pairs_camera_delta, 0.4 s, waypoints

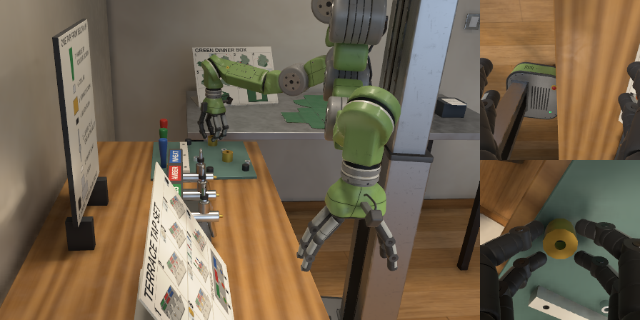R -101 -91 1744, -4 92 39, 70 30 -64, 30, tips 18 -23 147, 18 23 147, -18 23 146, -18 -23 146. L 183 167 803, -4 92 39, -100 -1 -8, 126, tips 18 74 147, 18 -74 147, -18 -74 147, -18 74 147. Base. Camera 648, 4 -92 -39

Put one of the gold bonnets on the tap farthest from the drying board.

R: position x=+0 y=+2 z=+1 rotation rx=+0.0 ry=+0.0 rz=+0.1 grip=-8 thumb thumb_x=+0 thumb_y=+5 thumb_z=+0 index index_x=+0 index_y=-5 index_z=+0 middle middle_x=+0 middle_y=-5 middle_z=+0 ring ring_x=+0 ring_y=+4 ring_z=+0 | base forward=+0 left=+0 turn_left=+0.0
